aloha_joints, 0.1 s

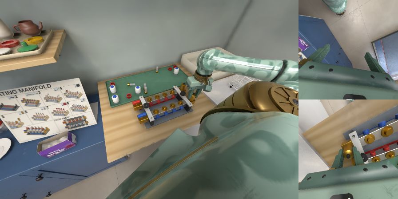R joints 105 115 -109 130 114 -104 81, 228 -484 993, -2 1 -100, 54 84 -1, 29. L joints 88 119 -69 137 -118 121 -173, 204 463 1123, 1 1 -100, -50 87 0, 110. Torso joints 379. Base. Head -42 50. Camera 109 -52 1411, 48 -43 -77, -67 -74 0
[1.542, 2.084, -1.200, 2.388, -2.067, 2.112, -3.012, 1.00, 1.828, 2.006, -1.898, 2.264, 1.985, -1.813, 1.412, 0.26, 0.379, 0.000, 0.000, 0.000, -0.732, 0.872]

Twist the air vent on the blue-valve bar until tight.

[1.542, 2.086, -1.197, 2.386, -2.066, 2.114, -3.016, 1.00, 1.761, 1.993, -1.846, 2.267, 1.982, -1.785, 1.942, 0.19, 0.378, 0.000, 0.000, 0.000, -0.731, 0.871]
